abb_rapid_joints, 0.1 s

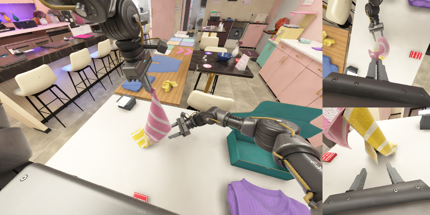R joints 72 12 -104 69 -31 40 -137, 500 68 79, -36 79 -50, 91 41 0, 57. L joints 145 30 -115 121 -58 31 95, 450 160 436, 18 -18 -97, -98 0 -18, 5. Torso joints 755. Base. Head 15 45. Camera 129 21 673, 68 18 -71, 26 -97 0
T_ROB_R: MoveAbsJ [72.2,12.3,-103.7,68.6,-30.6,39.5,-137.1], vmax, fine, tool0;
T_ROB_R: g_MoveTo 56.7;
T_ROB_L: MoveAbsJ [144.8,30.4,-114.7,121.1,-57.8,31.5,94.6], vmax, fine, tool0;
T_ROB_L: g_MoveTo 4.8;
Set_torso [754.5];
Set_base [0.0,0.0,0.0];
Set_head [15.1,45.0];

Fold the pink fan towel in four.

T_ROB_R: MoveAbsJ [70.7,10.3,-104.0,67.5,-29.8,38.1,-137.1], vmax, fine, tool0;
T_ROB_R: g_MoveTo 46.7;
T_ROB_L: MoveAbsJ [144.8,30.5,-114.7,121.1,-57.8,31.5,94.5], vmax, fine, tool0;
T_ROB_L: g_MoveTo 6.3;
Set_base [-0.2,0.0,0.0];
